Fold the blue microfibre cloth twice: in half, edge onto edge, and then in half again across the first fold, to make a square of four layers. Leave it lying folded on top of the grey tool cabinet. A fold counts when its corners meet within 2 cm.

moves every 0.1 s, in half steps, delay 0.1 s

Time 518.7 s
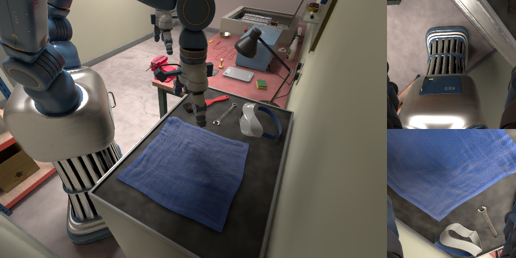C543 R498576357500600500464500593114t500428616i515570617m485570617e424502359 L471573452500600500536500407115t500572616i515429617m485429617e400501475

hold
R500500497500502500500t500505500i500494500m500494500
R500500494500506500500t500511500i500488500m500488500
R501502490500512500500t500511500i500489500m500489500
R503504489500518500500t500510499i500490499m500490499
R504504484501526499500t500510499i500490499m500490499
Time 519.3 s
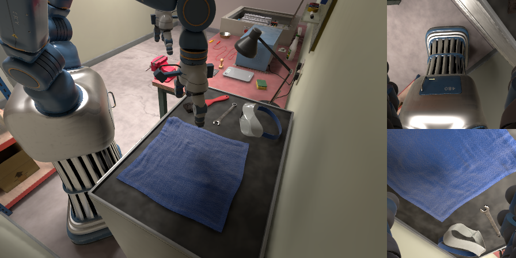C543 R499577356500600500470500595098t500439617i515559618m485559618e424502359 L471573452500600500536500407115t500572616i515429617m485429617e400501475

R504504482501532499500t500511500i500489500m500489500
R504506479500536500500t500511500i500488500m500488500
R506508475500536500500t500512500i500488500m500488500
R509508472500536500500t500511500i500488500m500488500
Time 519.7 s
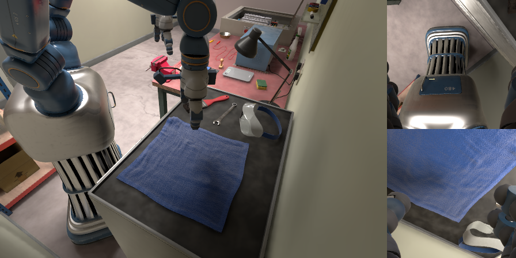C543 R500578352500600500491500600077t500449616i515549618m485549618e425503359 L471573452500600500536500407115t500572616i515429617m485429617e400501475

R509508469500538497500t500511500i500488500m500488500
R509512466500538497500t500504500i500498500m500498500
R509514463500538500500t500506499i500495499m500495499
R509514460500538500500t500503500i500497500m500497500
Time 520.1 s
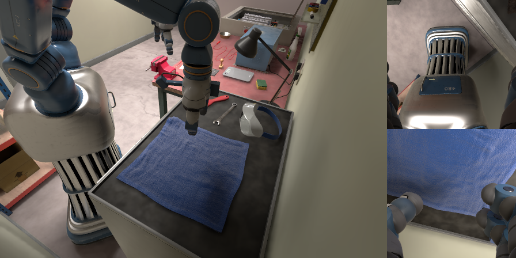C543 R502580345502600500522499597055t500460616i515538618m485538618e428506357 L471573452500600500536500407115t500572616i515429617m485429617e400501475

R510514459501538499500t500503499i500497499m500497499
R511516458501538499500t500510497i500492498m500492498
R511516458500538500500t500503500i500498500m500498500
R510518459500538500500t500504500i500497500m500497500
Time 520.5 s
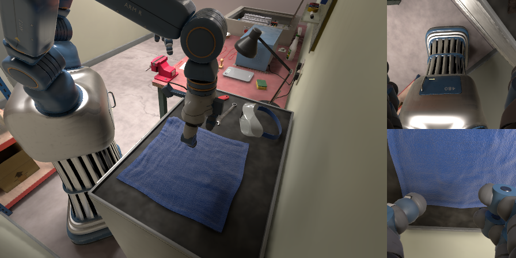C543 R504584335502600501550499587043t500467615i515533616m485533616e432509355 L471573452500600500536500407115t500572616i515429617m485429617e400501475

R511518458500538497500t500507498i500493499m500493499
R511520458500536497500t500499501i500500501m500500501
R510520459500536500500t500497501
R510520462500538500500
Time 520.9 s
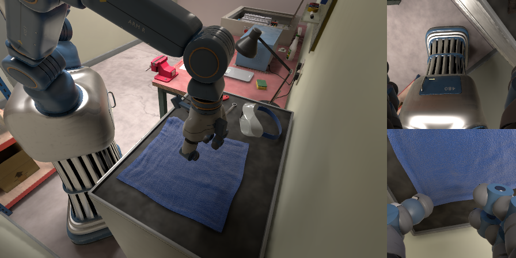C543 R507588326503600500572498569038t500470615i515530617m485530617e436514353 L471573452500600500536500407115t500572616i515429617m485429617e400501475

R510522459500538497500
R510522459500538497500i500501500m500501500
R509522460500538500500
R510524462500538500500
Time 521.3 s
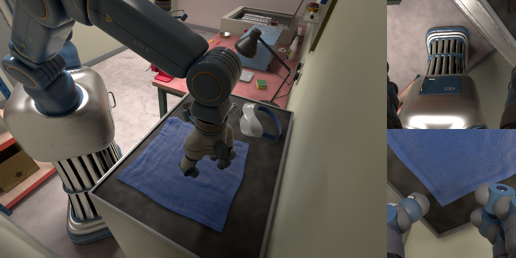C543 R509593318503600500589497546043t500466616i515532618m485532618e441520351 L471573452500600500536500407115t500572616i515429617m485429617e400501475

R511524463501538499500
R510524462501538499500
R507524465499536499500
R509524469499536499500
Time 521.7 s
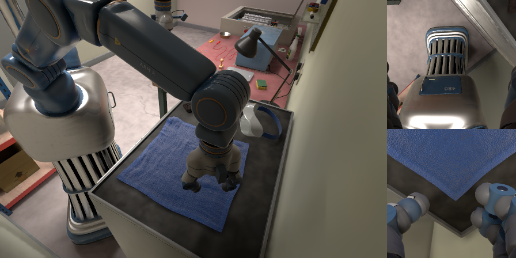C543 R511598310503600500598497522043t500466616i515532618m485532618e444526348 L471573452500600500536500407115t500572616i515429617m485429617e400501475

R509522472501538499500
R506520475501538499500
R504518476499538499500
R506516480499536499500
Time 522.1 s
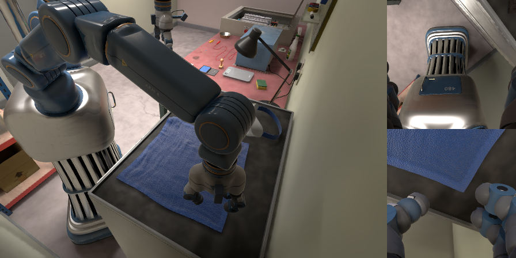C543 R513603303504600498599496490043t500466616i515532618m485532618e448534346 L471573451500600500536500407115t500572616i515429617m485429617e400501475

R504516484501534499500
R503512486501530499500
R503512486500524500500
R501508490500518500500
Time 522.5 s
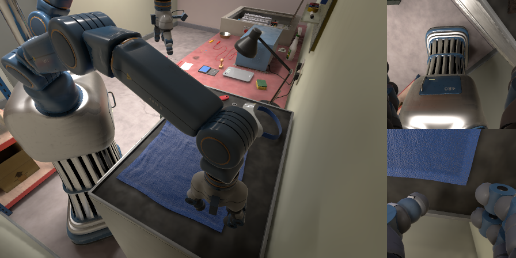C543 R514606300504600498594495466043t500466616i515532618m485532618e449539345 L471573452500600500536500407115t500572616i515429617m485429617e400501475

R501506493500510500500
R501502496500504500500
hold
hold
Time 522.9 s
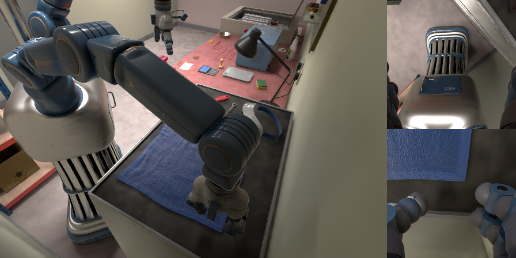C543 R514608298504600498591496459043t500466616i515532618m485532618e450541344 L471573452500600500536500407115t500572616i515429617m485429617e400501475

R499502501
R500512506
R501524513500502500500
R506540520501502501500
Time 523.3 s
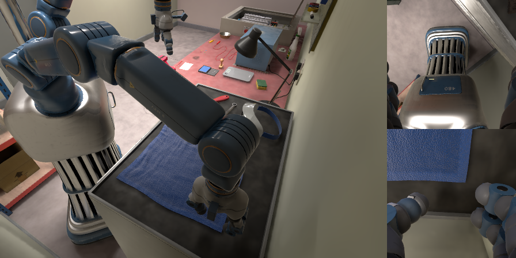C543 R514610299504600498591496459043t500466616i515532618m485532618e450541345 L471573452500600500536500407115t500572616i515429617m485429617e400501475

R506552523
R503556520501502501500
R500550514501502501500
R500536508501500501500
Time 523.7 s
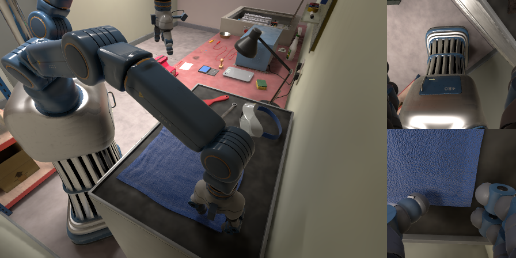C543 R515619303502600498591497458043t500466616i515532618m485532618e452543346 L471573452500600500536500407115t500572616i515429617m485429617e400501475

R500522503501500501500
R501520501
L501500499
Rt500499501
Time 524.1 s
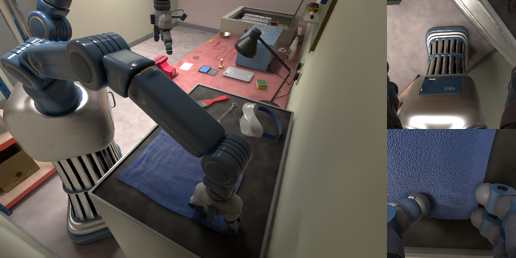C543 R515623304501600499591498458043t500467615i515532617m485532617e453546346 L471573452500600500536500407115t500572616i515429617m485429617e400501475

Ri500501500m500501500
Rt500501501i500498500m500498500
R499510501t500503501i500495500m500495500
R496504504t500504501
R496504504t500504500i500495500m500495500
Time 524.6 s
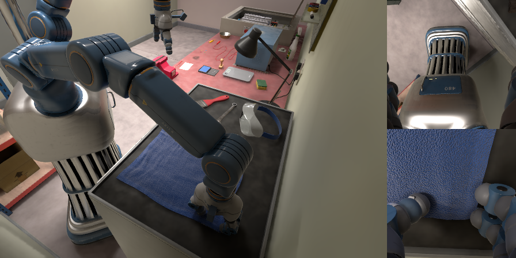C543 R515623304501600499591499458039t500468616i515530617m485530617e453545346 L471573452500600500536500407115t500572616i515429617m485429617e400501475

R494504503t500504500i500495500m500495500
R494504503t500504500i500495500m500495500
R494504503t500504500i500495500m500495500
R494504503t500504500i500495500m500495500
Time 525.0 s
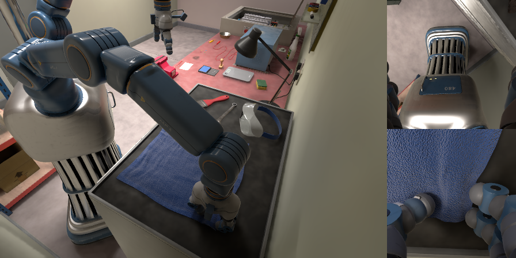C543 R514623305501600499591499458029t500473615i515525617m485525617e452543346 L471573452500600500536500407115t500572616i515429617m485429617e400501475

R494504503t500504500i500495500m500495500
R494504503t500504501i500495500m500495500
R494504503i500495500m500495500
R494504503t500504501i500495500m500495500
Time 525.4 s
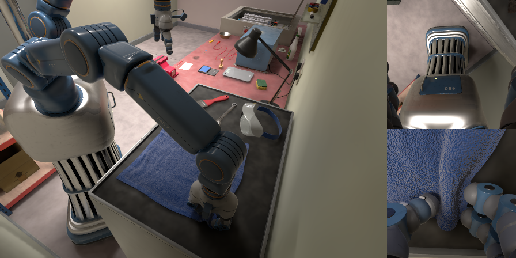C543 R512623306501600499591498458019t500478615i515520617m485520617e452541347 L471573452500600500536500407115t500572616i515429617m485429617e400501475

R494504503t500504500i500495500m500495500
R494504503t500504500i500495500m500495500
R493504501t500504501i500494503m500494503
R493504501t500504500i500494502m500494502
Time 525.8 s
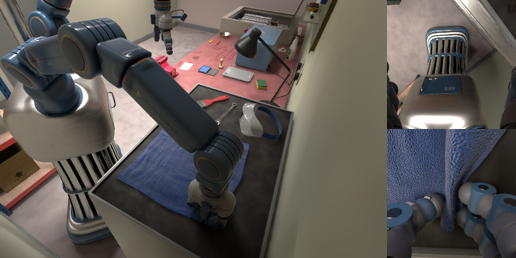C543 R512623306502600499591498458010t500482615i515515618m485515618e451540347 L471573452500600500536500407115t500572616i515429617m485429617e400501475

R492506503t500505500i500493500m500493500
Rt500505500i500493499m500494499
R496508501t500505500
R493500501t500501499m500499500
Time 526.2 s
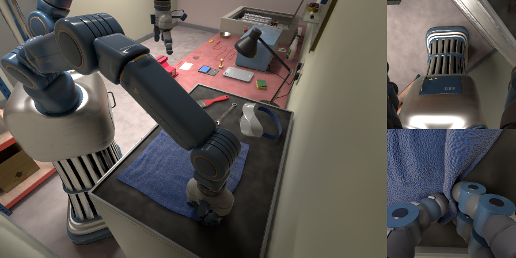C543 R511622307502600499591498458001t500486617i515509620m485510620e451538347 L471573452500600500536500407115t500572616i515429617m485429617e400501475

R490488501
R487474504
R482458510
R473446513t500504498i501500500m500497498
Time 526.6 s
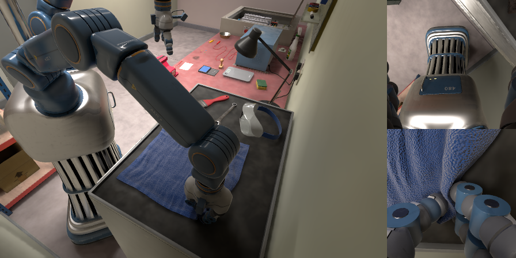C543 R509619308502600499591498458002t500485617i515508619m484511621e448532348 L471573451500600500536500407115t500572616i515429617m485429617e400501475

R467442516t500507497i500498499m500494498
R456442521501502501500t500509495i500495497m500492496
R448444527t500509495m501492496
R439450530
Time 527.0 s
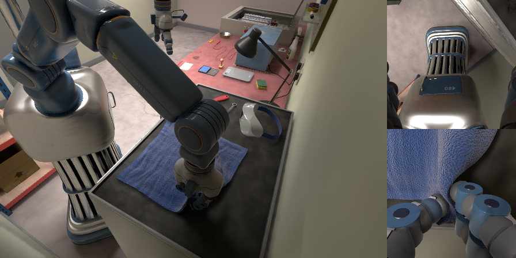C543 R501606312501600500590499457000t500487616i515508619m483509620e439518351 L471573452500600500536500407115t500572616i515429617m485429617e400501475

R434460532
R431474535
R428490535500500503500
R428506535
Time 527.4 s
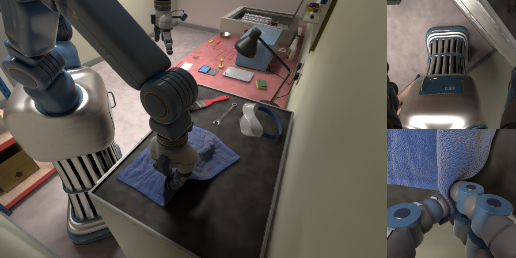C543 R488599318501600500590499457000t500488615i515508619m483508619e429508354 L471573452500600500536500407115t500572616i515429617m485429617e400501475

R429520537
R435534534
R441544528
R452550523
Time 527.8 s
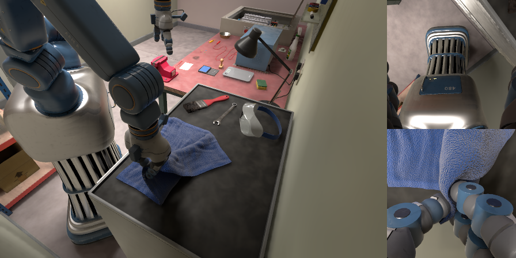C543 R471605327500600499590499457000t500488615i515508619m483508619e418501356 L471573452500600500536500407115t500572616i515429617m485429617e400501475

R463552517
R473548513501502501500
R482540510
R489530506500500500500
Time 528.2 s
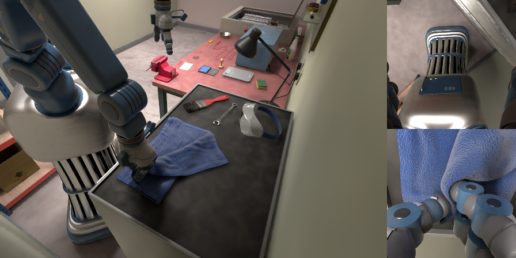C543 R464615331500600500590500456000t500488615i515508619m484508619e421502355 L471573452500600500536500407115t500572616i515429617m485429617e400501475

R493520504
R496510501
hold
R500500500
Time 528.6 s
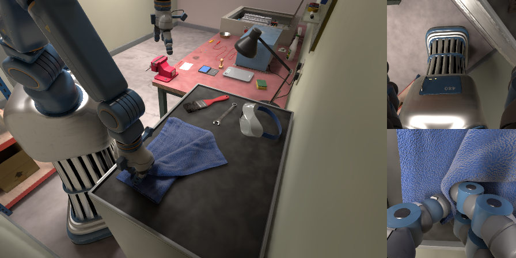C543 R463619331500600500590500457000t500488615i515508619m484508619e422503355 L471573452500600500536500407115t500572616i515429617m485429617e400501475

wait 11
Rt500506497i500495498m501495498
R497498500t500497499i500505500m501505500
R496498501t500486501i500516501m501518500
R496498501t500478501i499522499m501524498
R496496501t500480500i500521498m501523497
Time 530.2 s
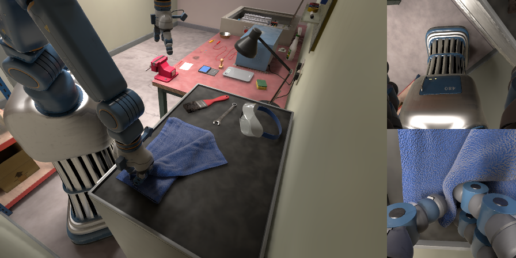C543 R462619332500600500590500457018t500477616i515517620m484518619e422503355 L471573452500600500536500407115t500572616i515429617m485429617e400501475

R499494501t500488499i500515498m501515498
R499492501t500495499
R500490500m500503500
R501482499
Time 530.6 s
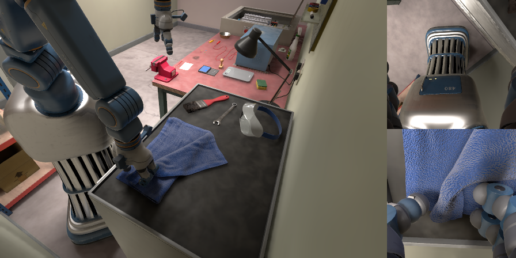C543 R462617332500600500590500457043t500466616i515531618m485532617e420502355 L471573452500600500536500407115t500572616i515429617m485429617e400501475

R504476499
R510468501500506500500
R520464506500514500500
R540464514500522500500
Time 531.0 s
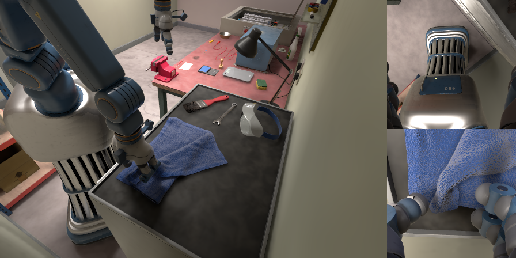C543 R465611332500600500588500452044t500466616i515532618m485532617e417500356 L471573452500600500536500407115t500572616i515429617m485429617e400501475

R559466520500528500500
R578472527500530500500
R590478531500530500500
R596486534500532500500
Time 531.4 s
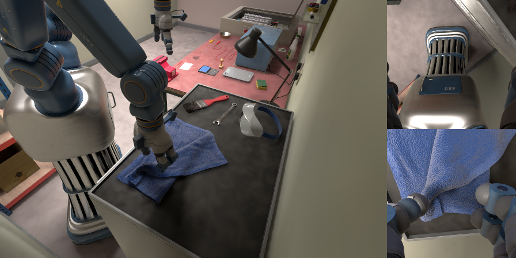C543 R481605337500600500575500434044t500466616i515532618m485532617e424502359 L471573452500600500536500407115t500572616i515429617m485429617e400501475

R596492534499532499500
R596498534499530499500
R596502534500530500500
R592506533500530500500
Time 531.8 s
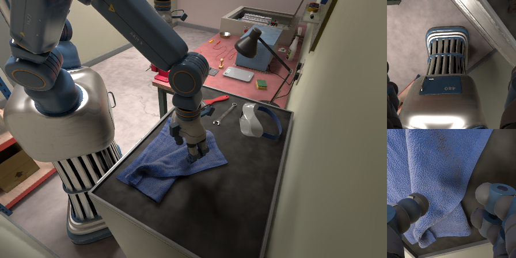C543 R499604344500600499560500420044t500466616i515532618m485532617e435508364 L471573452500600500536500407115t500572616i515429617m485429617e400501475

R585508528500530497500
R571508526500530497500
R558508521499530499500
R542508514499524499500
